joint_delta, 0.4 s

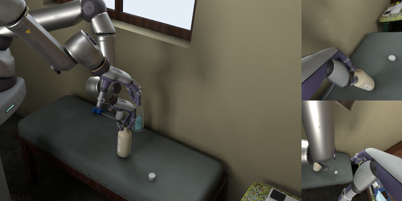R joints -33 50 106 -102 9 86, 519 149 417, 0 0 -100, 74 67 0, 106, tips 16 -12 136, 28 115 137, 5 116 138, -18 116 134. L joints 9 61 107 59 -46 -30, 489 334 171, 0 0 -100, -67 -74 0, 16, tips 17 -34 137, 24 -67 138, 6 -67 138, -13 -61 134. Camera 832 -688 989, -19 82 -53, 96 27 7

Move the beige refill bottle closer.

R500500500499500501500 L428539564502440607485t501485496i499510497m500505498r500500500
